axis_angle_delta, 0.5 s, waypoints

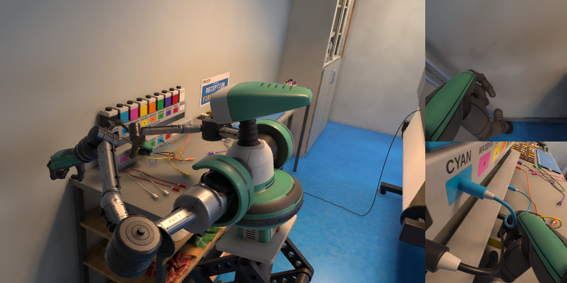R 672 -198 39, 35 -1 -94, -2 -100 1, 15, tips 17 26 107, 17 69 107, 6 43 74, -10 40 65, -22 40 58. L 490 339 224, 24 -12 -96, -89 -41 -17, 13, tips 17 -27 107, 17 -67 108, 6 -44 74, -10 -40 66, -21 -39 60. Base. Camera -269 937 756, 40 -83 -39, -88 -47 9

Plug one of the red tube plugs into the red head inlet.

right position: -1.9 0.0 0.5; gripper: 1.3; thumb: 0.0 0.0 0.0; index: 0.0 -0.3 0.0; middle: 0.0 0.0 0.0; ring: 0.0 0.0 0.1; little: 0.0 0.0 0.2
left position: 0.0 0.0 0.0; gripper: 1.3; thumb: 0.0 0.1 0.0; index: 0.0 0.0 0.0; middle: 0.0 0.0 0.0; ring: 0.0 0.0 -0.1; little: 0.1 0.0 -0.1
base: 0.0 0.0 0.0
